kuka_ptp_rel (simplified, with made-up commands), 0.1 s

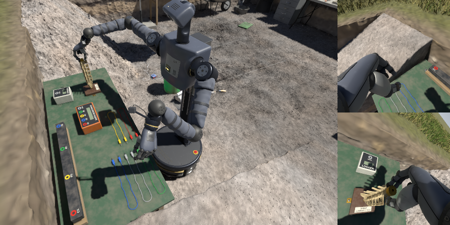R joints 48 96 -54 84 75 -53 34, 454 -681 1056, -2 0 -100, 80 -60 -1, 29, tips 15 24 124, 24 69 126, 6 69 126, -10 40 66, -22 39 59. L joints 41 27 -8 110 9 -108 77, 607 331 1128, 44 -26 -86, -46 -89 3, 8, tips 15 -30 124, 16 -63 125, 6 -44 74, -10 -40 66, -21 -39 60. Torso joints 760. Base. Camera 783 726 1831, -46 -51 -72, -77 64 4

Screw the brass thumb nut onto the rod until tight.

R: PTP_REL {A1 0.68, A2 -0.45, A3 -0.41, A4 -3.12, A5 8.53, A6 0.37, A7 -14.42}
R: GRIP(29.5)
L: GRIP(8.1)
